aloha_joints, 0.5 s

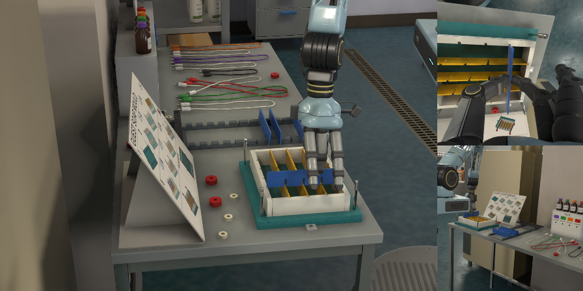R joints -23 41 25 118 -34 19 -29, 481 435 990, 3 16 -99, -21 97 15, 0, tips 0 -12 175, 30 98 175, 0 9 177, -30 107 171. Torso joints 664. Base. Camera 571 1829 1736, 9 -89 -44, -100 -9 -2
[-0.402, 0.721, 0.435, 2.058, -0.591, 0.332, -0.508, 0.00, 0.000, -0.012, 0.175, 0.030, 0.098, 0.175, 0.000, 0.009, 0.177, -0.030, 0.107, 0.171, 0.664, 0.000, 0.000, 0.000]

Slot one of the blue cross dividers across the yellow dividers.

[-0.411, 0.726, 0.428, 2.057, -0.594, 0.327, -0.502, 0.00, 0.000, 0.009, 0.164, 0.030, 0.098, 0.175, 0.000, -0.024, 0.158, -0.030, 0.107, 0.171, 0.664, 0.000, 0.000, 0.000]
